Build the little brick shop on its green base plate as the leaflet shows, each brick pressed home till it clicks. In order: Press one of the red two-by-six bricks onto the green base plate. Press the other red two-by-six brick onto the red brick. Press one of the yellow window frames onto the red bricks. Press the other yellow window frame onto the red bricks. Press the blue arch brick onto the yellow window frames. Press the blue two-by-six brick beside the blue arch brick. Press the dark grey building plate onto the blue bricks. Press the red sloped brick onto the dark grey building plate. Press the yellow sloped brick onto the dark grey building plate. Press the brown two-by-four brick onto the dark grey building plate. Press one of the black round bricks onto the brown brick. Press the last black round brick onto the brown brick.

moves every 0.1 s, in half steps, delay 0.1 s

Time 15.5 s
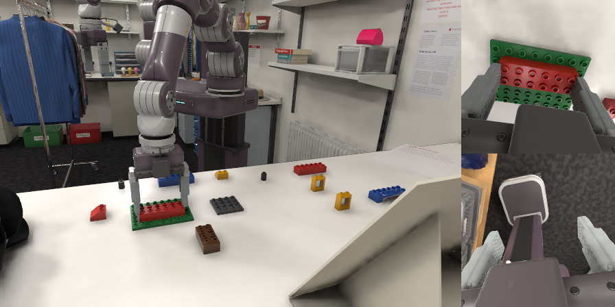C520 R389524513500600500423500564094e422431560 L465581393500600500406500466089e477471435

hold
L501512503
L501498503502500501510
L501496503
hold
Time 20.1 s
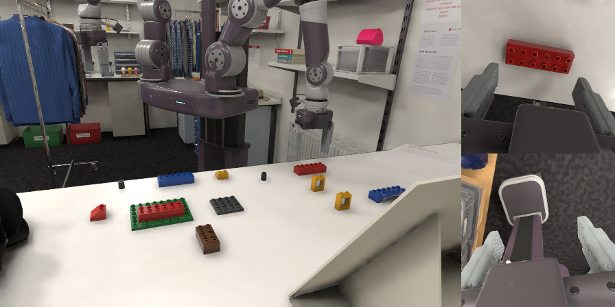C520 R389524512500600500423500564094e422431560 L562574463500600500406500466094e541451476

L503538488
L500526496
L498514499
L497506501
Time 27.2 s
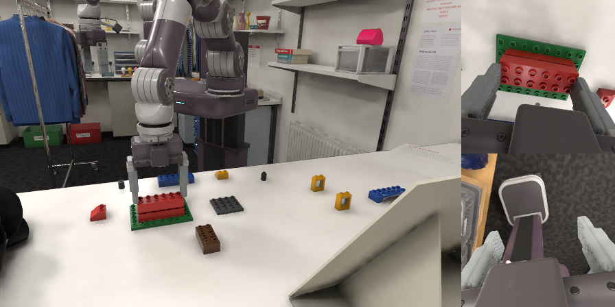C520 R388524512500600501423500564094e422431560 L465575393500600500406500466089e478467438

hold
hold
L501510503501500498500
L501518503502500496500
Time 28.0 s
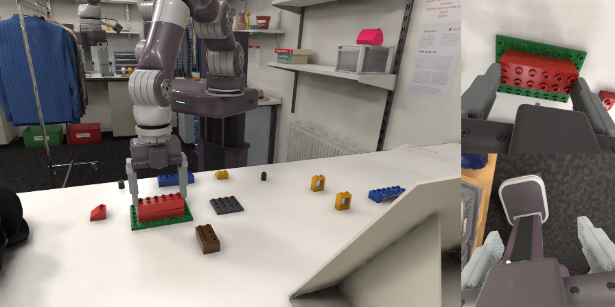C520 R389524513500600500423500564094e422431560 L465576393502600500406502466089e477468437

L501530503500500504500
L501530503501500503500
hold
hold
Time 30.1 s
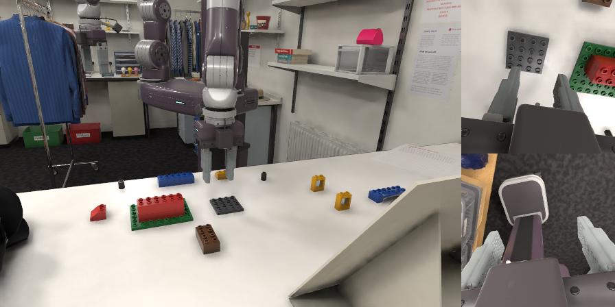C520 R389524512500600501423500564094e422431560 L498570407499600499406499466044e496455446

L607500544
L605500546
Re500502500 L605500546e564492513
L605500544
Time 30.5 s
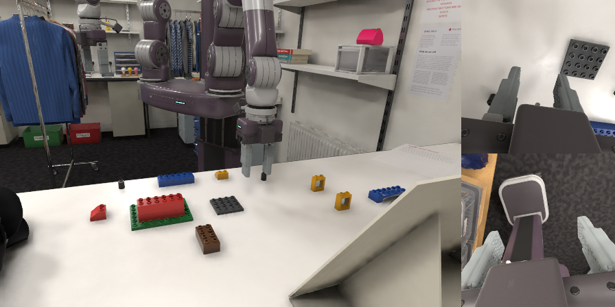C520 R389524512500600501423500564094e422431560 L520570416499600499406499466044e509453450

L605502544
L605502544
L600500541502498496500
L592500538
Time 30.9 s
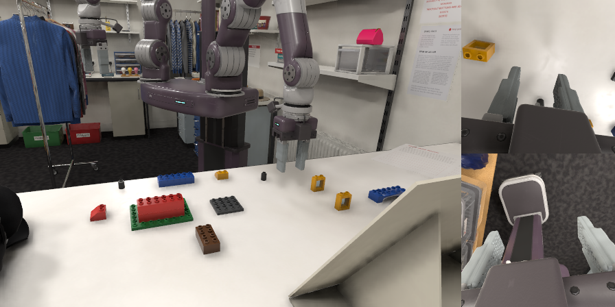C520 R389524512500600500423500564094e422431560 L542571426499600499406499466044e523453455

L579502533
L562502528501500498500
L542500519
L525500513
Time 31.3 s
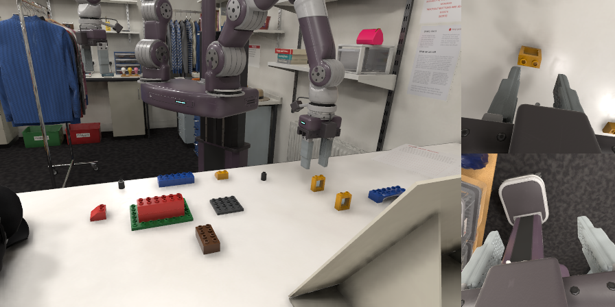C520 R389524512500600500423500564094e422431560 L558571432499600500406499465044e533454459

L510500506
L504498502
hold
hold
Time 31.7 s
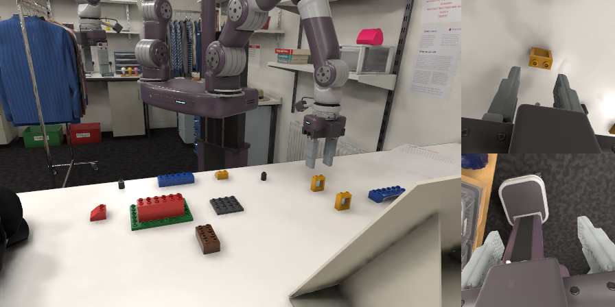C520 R389524512500600500423500564094e422431560 L560571433500600500406500465044e535455460

hold
hold
hold
L497498501
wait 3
L500516494
L501532487
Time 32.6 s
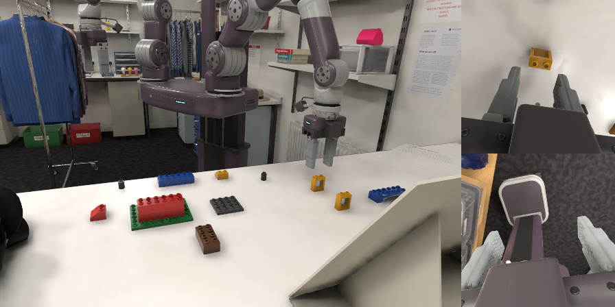C520 R389524512500600500423500564094e422431560 L560571433500600500406500465044e535455460

L500538489
L500534496
L497526501
L497516503
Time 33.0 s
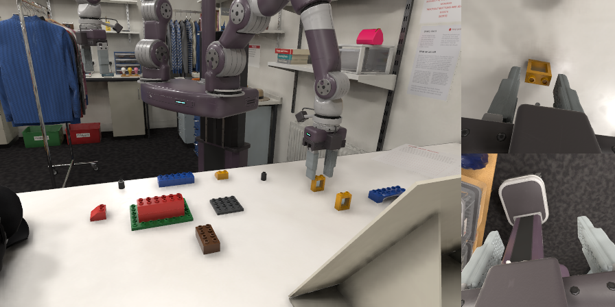C520 R389524512500600500423500564094e422431560 L561579431500600500406500465044e538461456

hold
L499500502
hold
L499500502500500500477
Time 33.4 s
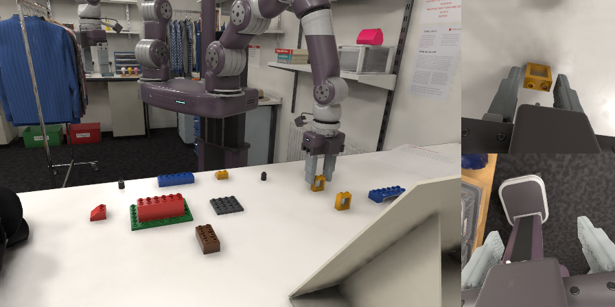C520 R389524512500600500423500564094e422431560 L560581431500600500406500465044e538462455

hold
hold
hold
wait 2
L486482496
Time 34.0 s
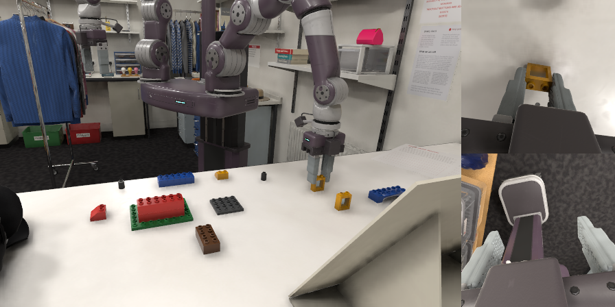C520 R389524512500600500423500564094e422431560 L560581431500600500406500465031e539463455

L470468494
L446464489
L427470483
L413476479
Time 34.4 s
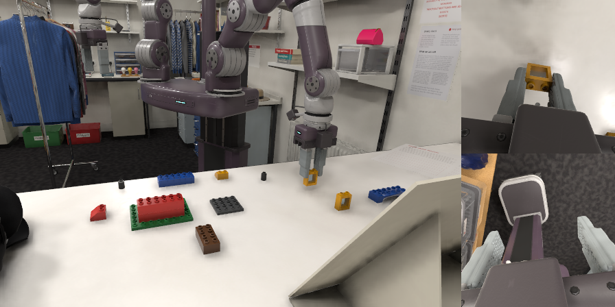C520 R389524512500600500423500564094e422431560 L552576429501600500406501465031e533458456

L406480476
L404484475
L403486477
L403486477
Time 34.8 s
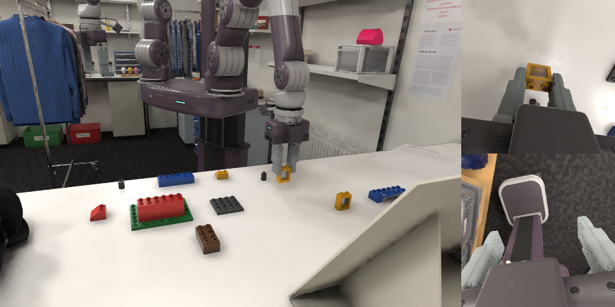C520 R389524512500600501423500564094e422431560 L533572423501600500406501465031e521453453

L403486477
L403488477
L402490476
L402490476
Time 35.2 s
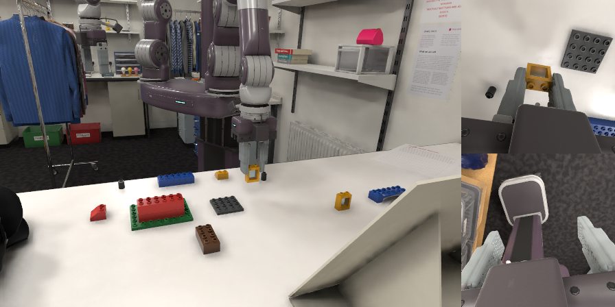C520 R389524512500600501423500564094e422431560 L513569418501600500406501465031e508451451

L404490475
L404490475499502502500
L403490477
L402492476
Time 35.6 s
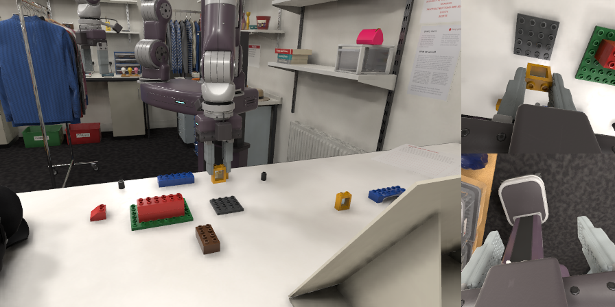C520 R389524512500600501423500564094e422431560 L492568412501600500406501466031e495452449

L406494476
L418496479
L435496484
L454496490
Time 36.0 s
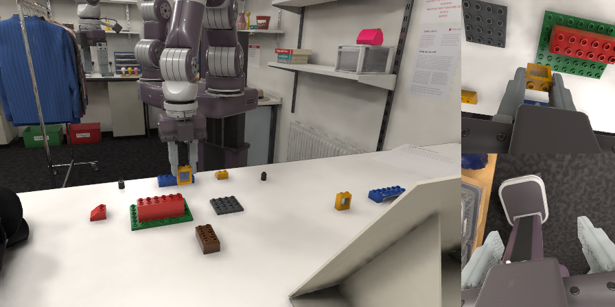C520 R388524512500600501423500564094e422431560 L474567406501600500406501466031e484454447

L474498496
L487498499
hold
hold
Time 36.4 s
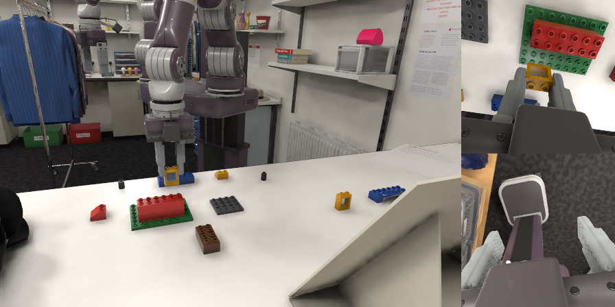C520 R388524512500600500423500564094e422431560 L469567405500600500406500466031e481455447

hold
hold
hold
L503498503
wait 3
L501518503
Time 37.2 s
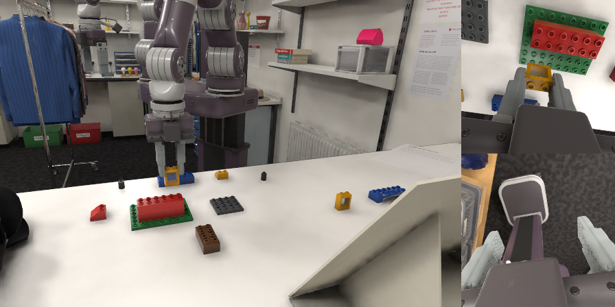C520 R388524512500600501423500564094e422431560 L469567405500600500406500466031e481455447

L501540503
L502548501
L502542501
L501528503
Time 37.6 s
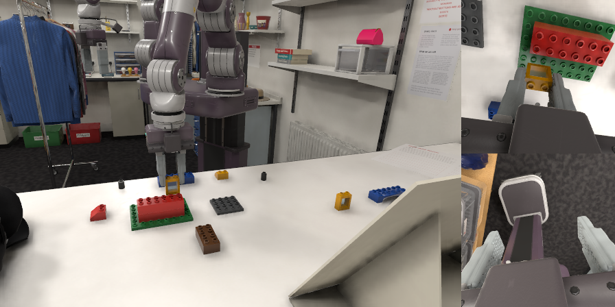C520 R388524512500600500423500564094e422431560 L469574405501600501406501466031e480460443

L500516504
L500508504
L501506503
L501506503
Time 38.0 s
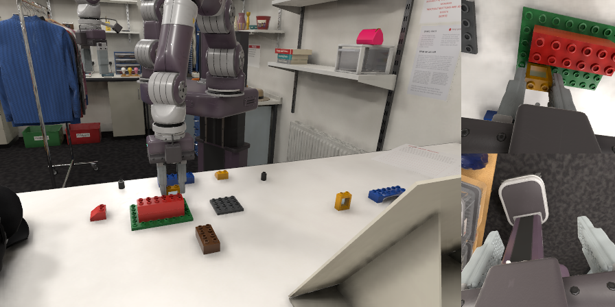C520 R389524512500600500423500564094e422431560 L469578405500600500406500466031e479463441

L501508503
L501512503500500500500
L501516503
hold
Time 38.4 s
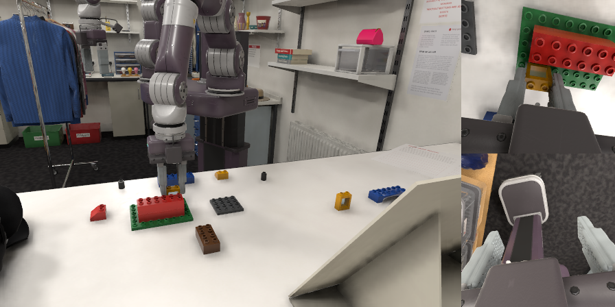C520 R389524512500600500423500564094e422431560 L469579405500600499406500466031e479463441

hold
hold
L499506502
L499498502
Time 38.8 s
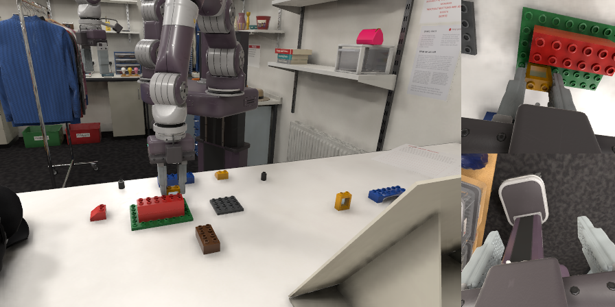C520 R389524512500600500423500564094e422431560 L469579405500600499406499466031e479463441

L500496500
hold
L501498503
L500502504
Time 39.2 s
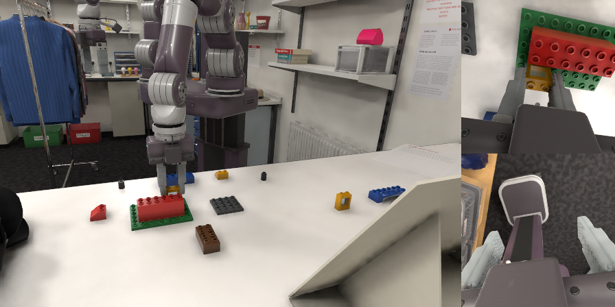C520 R388524511500600501423500564094e422431560 L469579405500600500406500466031e479463441

L500506504
L499508502
L499510502
L499510502
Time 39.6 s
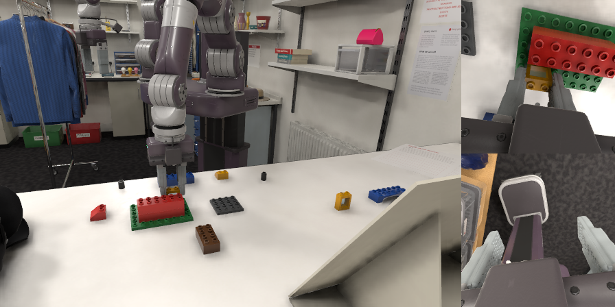C520 R389524512500600500423500564094e422431560 L469580405500600500406500466031e479464441

hold
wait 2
L500500500
hold
hold
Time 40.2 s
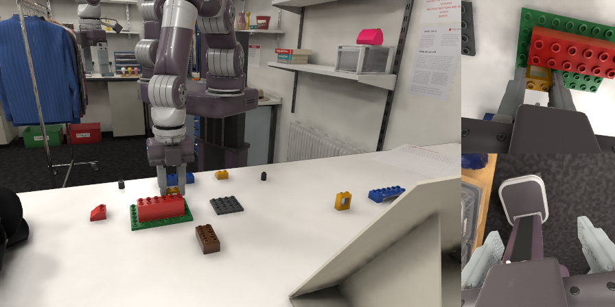C520 R389524512500600500423500564094e422431560 L469580405500600500406500466031e479464441

hold
hold
L501498503
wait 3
L499498502500500500513
hold
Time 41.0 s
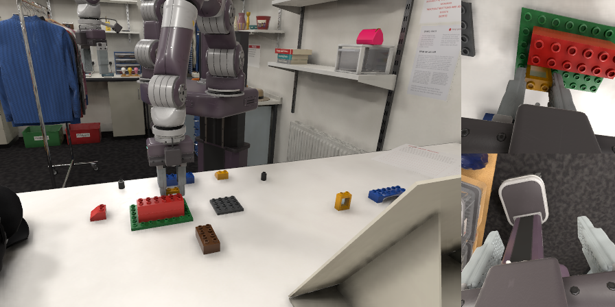C520 R388524512500600501423500564094e422431560 L469580405500600500406500466031e479464441

hold
hold
L501496503
L503484503
L507466505
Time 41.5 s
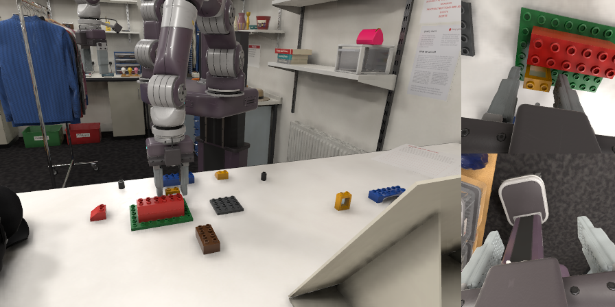C520 R388524512500600501423500564094e422431560 L469579405500600500406500466044e479464441

L522448505
L538436503
L566452503
L587478504
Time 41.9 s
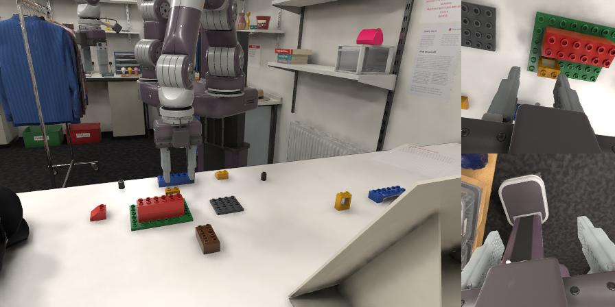C520 R388524512500600501423500564094e422431560 L475568405500600500406500466044e483457445

L599496502
L601502503
L600502505
L602502505
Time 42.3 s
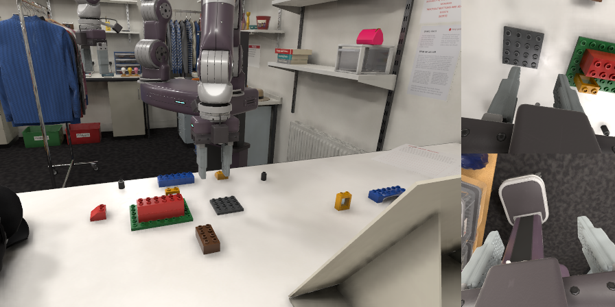C520 R389524512500600501423500564094e422431560 L495567406499600500406499466044e494454447

L602502505
L602504505
L602504504
L600502505
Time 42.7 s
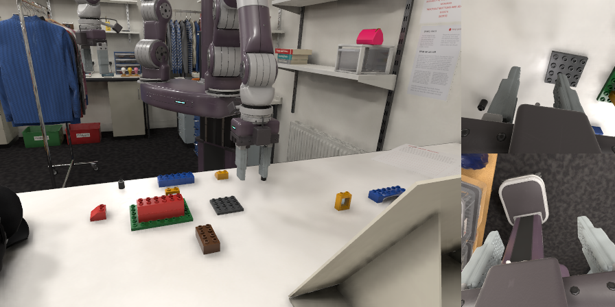C520 R389524512500600500423500564094e422431560 L517568407499600500406499466044e507455447

L600502505
L602504505
L602504504
L601504503
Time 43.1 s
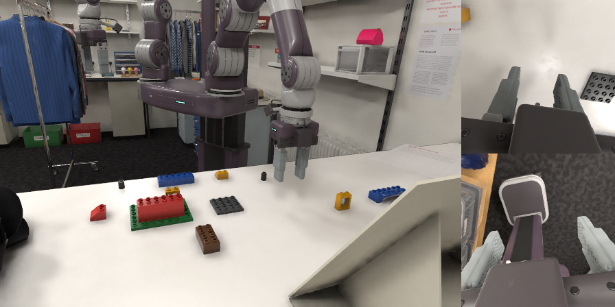C520 R389524512500600500423500564094e422431560 L538569408499600500406499466044e519457448

L600506505
L597506506
L585506503
L570504503
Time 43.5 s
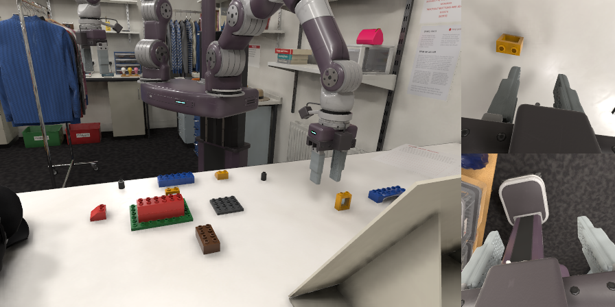C520 R389524512500600500423500564094e422431560 L559570409499600500406499466044e531463449

L547504502
L530502502
L514500502
L504498502
